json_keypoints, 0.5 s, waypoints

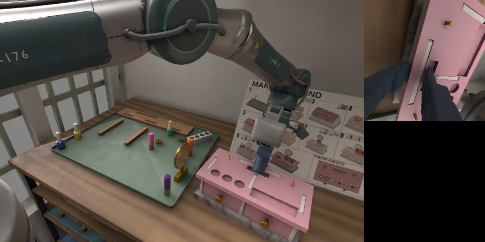R 597 -351 96, -38 2 -92, -92 5 39, 27. Base. Camera 111 -376 483, 75 44 -49, 52 -85 4
{"arm": {"points": [643.5, -353.0, 207.0, 619.0, -351.7, 87.2, 575.7, -349.5, 105.3]}, "base": [0.0, 0.0, 0.000]}

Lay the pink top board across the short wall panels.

{"arm": {"points": [644.0, -351.5, 213.4, 626.6, -350.3, 90.7, 569.4, -347.7, 114.5]}}
